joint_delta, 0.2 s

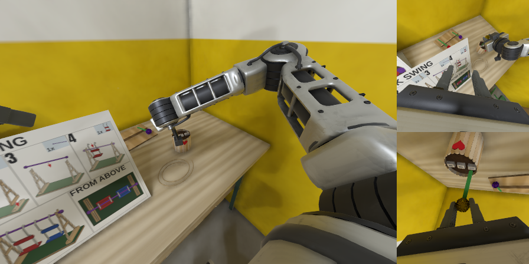R joints 109 36 -117 111 -137 84 -101, 557 -208 945, 75 -36 -56, 12 90 -42, 29. L joints 107 53 -67 124 -86 77 37, 409 99 1119, 54 -46 -71, -65 -76 0, 44. Torso joints 328. Base. Camera 113 -47 1217, 68 -44 -59, -54 -84 0

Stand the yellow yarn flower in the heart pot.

R497501498503496501504471 B500500500
